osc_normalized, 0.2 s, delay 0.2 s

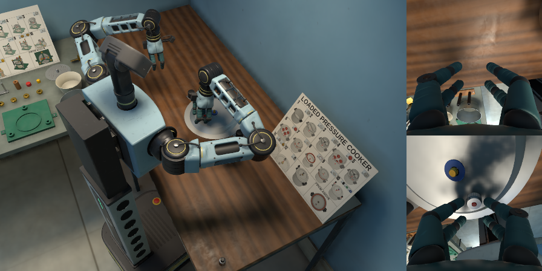R 309 -70 217, -15 9 -98, -50 -87 0, 31, tips 18 -24 131, 19 23 131, -19 23 131, -19 -23 131. L 363 297 222, 0 0 -100, -41 -91 0, 39, tips 18 28 131, 19 -28 131, -19 -27 131, -19 27 131. Base. Camera -290 -797 1282, 40 47 -78, 76 -65 0

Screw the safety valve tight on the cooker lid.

[0.000, 0.000, 0.000, 0.000, 0.000, 0.000, 0.89, 0.000, 0.045, 0.000, 0.000, -0.038, 0.000, 0.000, -0.038, 0.000, 0.000, 0.038, 0.000, 0.000, 0.000, 0.000, 0.000, 0.000, 0.000, 0.29, 0.000, 0.000, 0.000, 0.000, 0.000, 0.000, 0.000, 0.000, 0.000, 0.000, 0.000, 0.000, 0.000, 0.000, 0.000]
